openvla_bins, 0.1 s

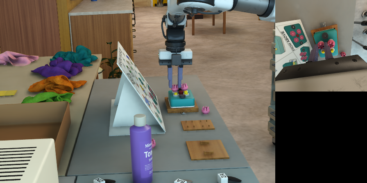R 130 -26 1523, 2 95 30, 100 -2 2, 20. Base. Camera 497, -4 -96 -29

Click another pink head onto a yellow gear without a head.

128 129 128 128 128 128 26 128 128 128
